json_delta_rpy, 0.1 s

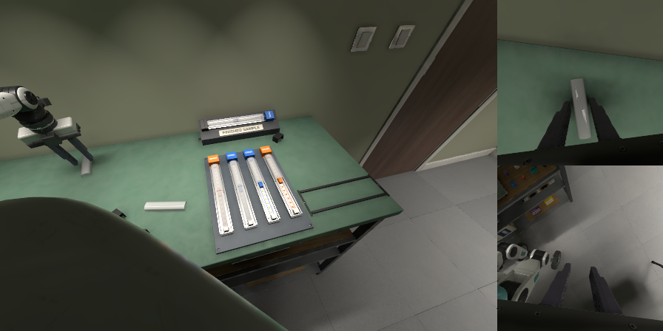R 259 -400 153, 0 0 -100, 8 -100 0, 38. L 242 831 32, 9 15 -98, 87 -49 0, 38. Base. Head 30 46. Camera 140 40 498, 60 35 -72, 50 -87 0

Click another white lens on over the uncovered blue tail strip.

{"left": {"position": {"x": -0.6, "y": -0.3, "z": -2.9}}}
